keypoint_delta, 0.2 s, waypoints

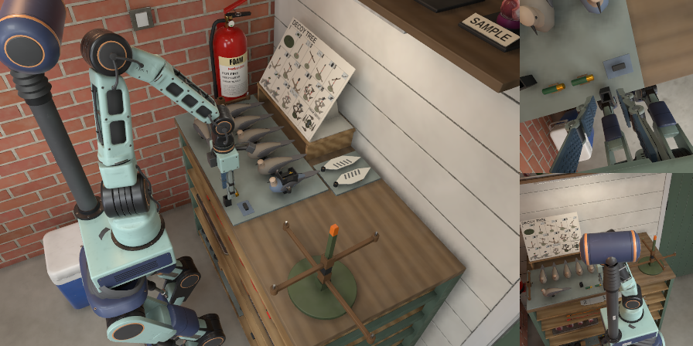R -103 1002 903, 2 100 0, 41 -1 -91, 40. Base. Camera 1092, 0 72 70, 100 0 0

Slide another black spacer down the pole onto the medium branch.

R498506500494499499497500501 B500500500
